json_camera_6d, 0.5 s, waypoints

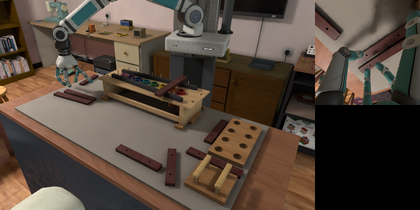R -456 -120 1193, 0 87 50, -50 43 -75, 44, tips 0 -30 146, 112 -36 129, 18 24 147, -18 24 146, -113 -37 129. Base. Camera 571, 0 -87 -50
{"arm": {"position": [-0.456, -0.120, 1.193], "rotation": [0.865, 0.246, -0.436, -0.501, 0.433, -0.749], "gripper": 0.044, "thumb": [0.000, -0.030, 0.146], "index": [0.112, -0.036, 0.129], "middle": [0.018, 0.024, 0.147], "ring": [-0.018, 0.024, 0.146], "little": [-0.113, -0.037, 0.129]}, "base": [0.000, 0.000, 0.000]}

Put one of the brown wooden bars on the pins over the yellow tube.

{"arm": {"position": [-0.454, -0.083, 1.218], "rotation": [0.865, 0.245, -0.437, -0.501, 0.433, -0.749], "gripper": 0.044, "thumb": [0.000, -0.030, 0.146], "index": [0.112, -0.037, 0.129], "middle": [0.018, 0.024, 0.147], "ring": [-0.017, 0.024, 0.147], "little": [-0.113, -0.037, 0.129]}, "base": [0.000, 0.000, 0.000]}
